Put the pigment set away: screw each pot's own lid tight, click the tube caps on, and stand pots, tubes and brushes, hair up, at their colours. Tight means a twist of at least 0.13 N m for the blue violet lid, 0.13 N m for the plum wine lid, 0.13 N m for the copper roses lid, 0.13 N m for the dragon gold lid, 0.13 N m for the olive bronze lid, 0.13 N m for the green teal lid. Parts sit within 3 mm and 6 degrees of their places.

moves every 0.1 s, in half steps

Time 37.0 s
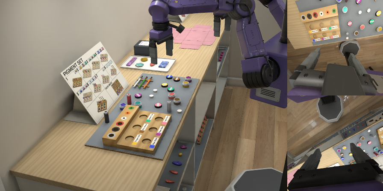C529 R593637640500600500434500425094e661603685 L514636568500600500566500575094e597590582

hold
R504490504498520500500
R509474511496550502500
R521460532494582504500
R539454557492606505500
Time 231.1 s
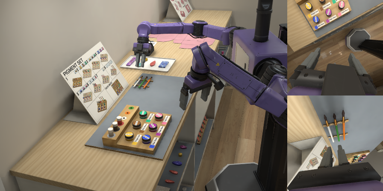C529 R485695675481585450593499464020e577657720 L541662514488597520585500553094e614647467

R473592484495498505500 L512516403504498501500
R484568490496496503500 L508514432504498501500
R492540497496498503500 L504508461502500502500
L503506479
hold
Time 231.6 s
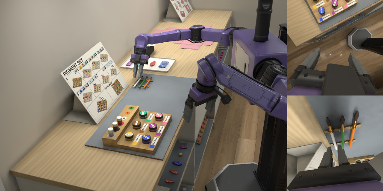C529 R482708672481583447594500465020e575662717 L542665500486596522584500554094e621650466

hold
hold
hold
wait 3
R500512500
R500524500
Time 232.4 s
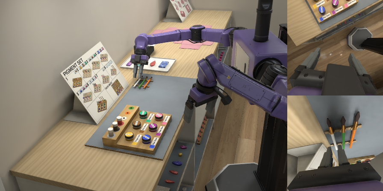C529 R481708672480583447594500465020e575662717 L542665500486597522584500554094e622650466

R502536500
R500538500
R500532500
R500522500
R500514500
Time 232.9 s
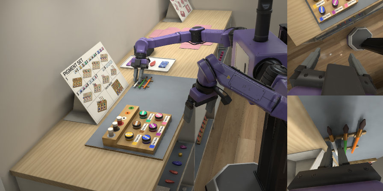C529 R481715673480583447594500465020e575664717 L542665500486597522584500554094e622650466

hold
hold
hold
R502500500500500500493
hold
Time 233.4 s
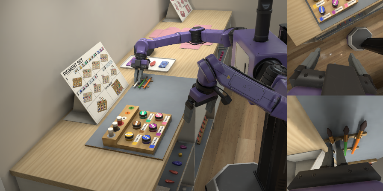C529 R482716672480583447594500465013e575665717 L542665500486597522584500554094e622650466

R500500500500500500495
hold
R500500500500500500497
hold
hold
hold
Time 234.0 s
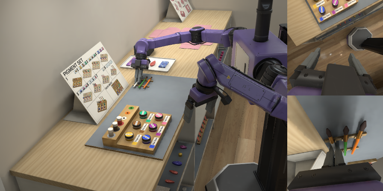C529 R482716672480583447594500465007e575665717 L542665500486597522584500554094e622650466

R498480500507484519500
R495458497516468538500
R493428483522454553500
R493408463527450559500
R491400426529450560500
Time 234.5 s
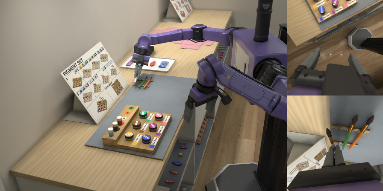C529 R480705669470582451595529490007e577662719 L542665500486597522584500553094e622650466

R489402395531450558500
R487416367533450558500
R486430348534450556500e454488460
R487446340538450555500
R486456334540452555500
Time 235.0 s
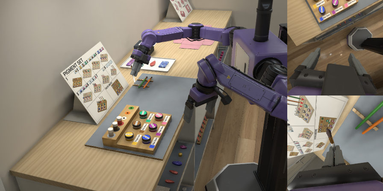C529 R477690642454578458574560531007e572658715 L542665500486597522584500554094e622650466

R486466334542452554500
R485472330544454554500
R483480331548454552500
R483486331550456551500
R483492331554458551500
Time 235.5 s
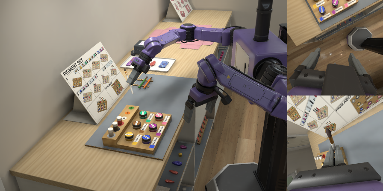C529 R474685609440572465535562570007e558653697 L542665500486597522584500554094e622650466

R483496331556458548500
R482502333557460546500
R480506337559460546500
R481510353561462544500
R482512375561464544500
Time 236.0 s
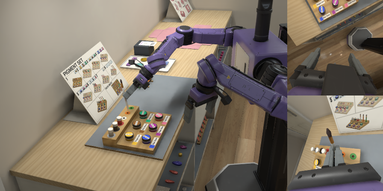C529 R470686579429565474499537593007e549647667 L542665500486597522584500554094e622650466

R483512410560466540500
R485510440558470536500 L500498502
R489506467542480524500 L500498502
hold
hold
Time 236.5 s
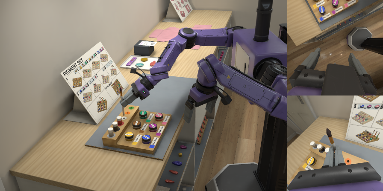C529 R467688566420557481477501597007e550644650 L542665500486597522584500554094e622650466

hold
R500500502500500502500
hold
hold
hold
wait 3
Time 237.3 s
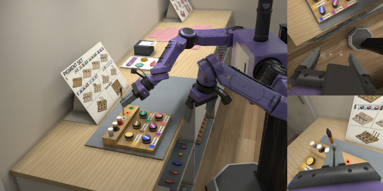C529 R467688566419556481477500597007e550644650 L542665500486597522584500554094e622650466

R500516502
R498530502
R498536502
R500530502
hold
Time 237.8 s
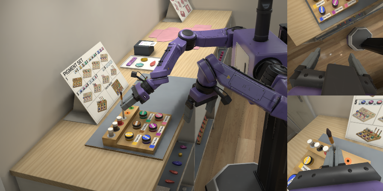C529 R467693567420556481477500597007e550647650 L542665500486597522584500554094e622650466

hold
R500502500
R500502500
hold
hold
R500514500
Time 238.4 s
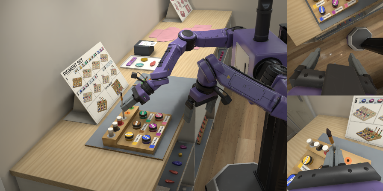C529 R467694567419556481477500597007e550647650 L542665500486597522584500554094e622650466

R500528500
R500534502
R500530502
R500518502
R500508500500500500514
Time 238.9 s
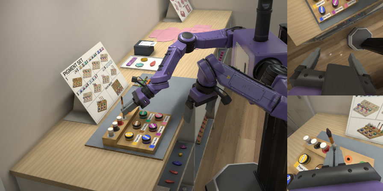C529 R467699567419556481477500597007e550650649 L542665500486597522584500554094e622650466

hold
hold
hold
R502498502
R513486504
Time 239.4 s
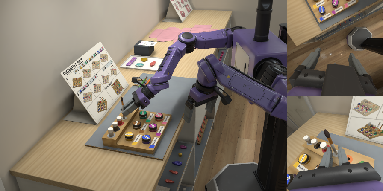C529 R467699567420556481477500597021e550650649 L542665500486597522584500554094e622650466

R527470508495502497500
R545446518478512487500
R557430532456522474500
R559428568440532462500
R554436607431538458500e506498653
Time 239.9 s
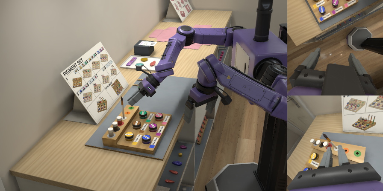C529 R476689573425562477490525596021e549645660 L542665500486597522584500553094e622650466

R547454639431542454500e519518673
R541472658432544451500
R534488665434544449500
R533498667438546448500
R531508667440548446500
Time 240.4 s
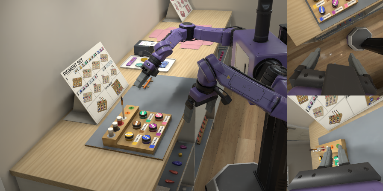C529 R484684604438571466531562572021e556650694 L542665500486597522585500553094e621650466

R529516670443550444500
R527526670445550441500
R527532668449552439500
R526540666451554439500
R524548664455554438500
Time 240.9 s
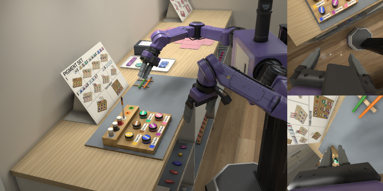C529 R490690637454578457574560530021e573657716 L542665500486597522584500553094e621650466

R523560660456556436500
R522570652460556435500
R521574630464556435500
R519574604466556434500
R516564570473554437500
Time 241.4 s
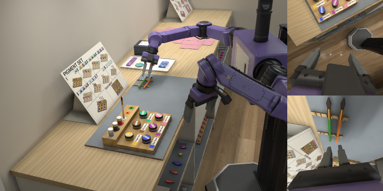C529 R494702661470582451595528488021e586659725 L542665500486597522584500553094e621650466

R513550545477548443500
R507530523486532460500
R506516511493518477500
R503506504
hold
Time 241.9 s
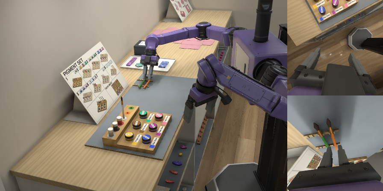C529 R496708667481583447594500466021e585661725 L542665500486597522584500554094e621650466

hold
hold
R500510500
R500522500500500502500
R500532500
R500534500
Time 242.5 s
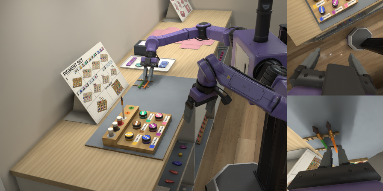C529 R496712667480583447594500465021e585661725 L542665500486597522584500553094e621650466

R500530500
R500522500
R500514500
hold
hold
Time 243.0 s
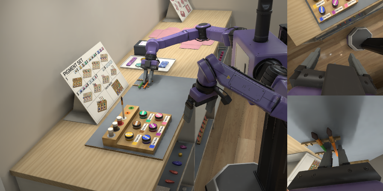C529 R496715667480583447594500465021e585662725 L542665500486597522584500553094e621650466

hold
R500500500500500500493
hold
R500500500500500500495
hold
R500500500500500500497
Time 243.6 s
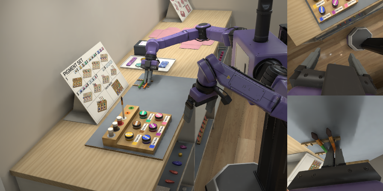C529 R496715667480583447594500465009e585662725 L542665500486597522584500553094e621650466

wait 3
R500500500500500500497
hold
hold
R498480500507482521500
R496458499516464542500
R490426487523450559500e524486515
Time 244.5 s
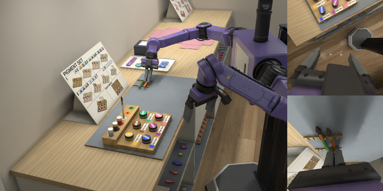C529 R495713667477582448596509472007e586662725 L542665500486597522584500553094e621650466

R489406467530446564500e516484510
R482396432534444566500
R475398401536444565500
R471412371540444563500
R468428353542446563500
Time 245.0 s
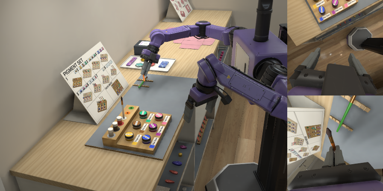C529 R491693651458579456581554520007e584658724 L542665500486597522584500554094e622650466

R465444343545446562500
R464456339547448560500
R464466336551448559500e406480407
R464476334553450557500e407478392
R464484334557452556500e412474380
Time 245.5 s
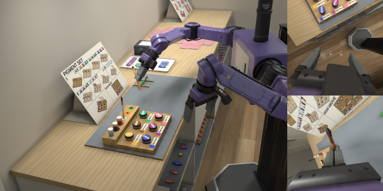C529 R484686622444574463545565561007e566655709 L542665500486597522584500554094e621650466

R463490334558454554500
R462498336562454554500
R460504338564456551500
R463510356568458551500
R466512378570460548500
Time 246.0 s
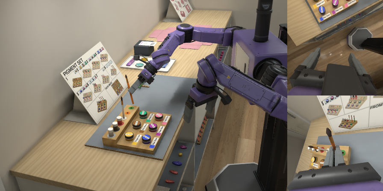C529 R475686588428564474497535594007e551648680 L542665500486597522584500554094e621650466

R471512411567464543500
R477512441560470538500
R485508470542480526500
R492506487
hold
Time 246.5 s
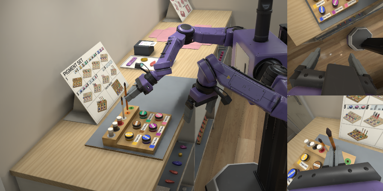C529 R471688578419556481478501597007e549644664 L542665500486597522584500553094e621650466

hold
hold
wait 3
R500518502
R500534500500500498500
R500538500
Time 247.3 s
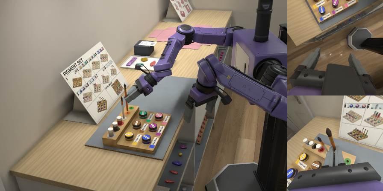C529 R471690578419556481478500597007e549645663 L542665500486597522584500554094e621650466

R500530500
hold
hold
hold
hold
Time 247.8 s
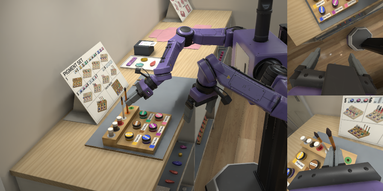C529 R471694578420557481478500597007e549646663 L542665500486597522584500554094e621650466

R500516500
R500530500
R500534500
R500530500
hold
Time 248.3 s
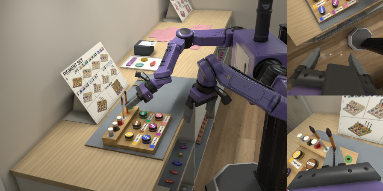C529 R471698578420557481478500597007e549649662 L542665500486597522584500554094e621650466

R502510500500500500514
hold
hold
hold
R502496502
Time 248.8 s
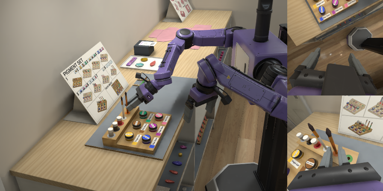C529 R471700577420557481478500597021e549649662 L542665500486597522584500554094e621650466

R513484504
R525468508496500499500
R543446518478510487500
R555432532456522474500
R554430567440532464500
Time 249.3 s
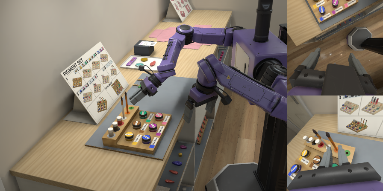C529 R477693580422559479482511598021e549646668 L542665500486597522584500553094e621650466

R543442601431538458500
R531460629431542454500
R521476642432542451500
R516490649434544449500
R512500652438546446500
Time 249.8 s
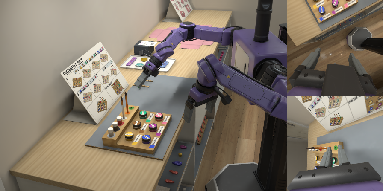C529 R484685606436569468522557579021e557650695 L542665500486597522585500553094e621650466

R510510652440548446500
R508516652443550444500
R508524652445552441500e575536586
R506528651449552441500
R506538649451552439500
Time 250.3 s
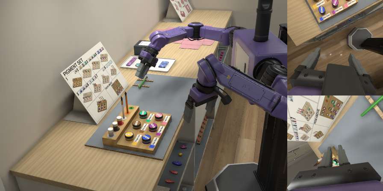C529 R486688635451577459567563539021e571657715 L542665500486597522584500553094e622650466

R505546647455554438500
R507556643456556436500
R508564636460556435500
R507570618464556435500
R506574596468556434500
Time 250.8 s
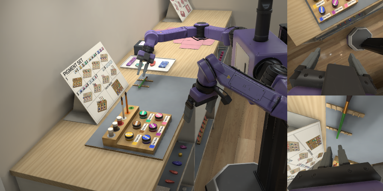C529 R487700662469581451595532492021e581660722 L542665500486597522584500554094e622650466

R508566566473552437500
R506550542478546445500
R505530521486532462500
R503514510493518479500
hold
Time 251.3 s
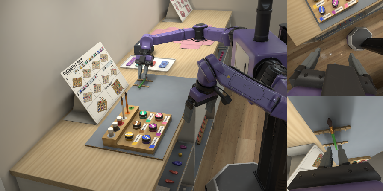C529 R488708669480582447594501466021e580662721 L542665500486597522584500554094e622650466

hold
hold
R500512500
R502524500
R502532500500502500500
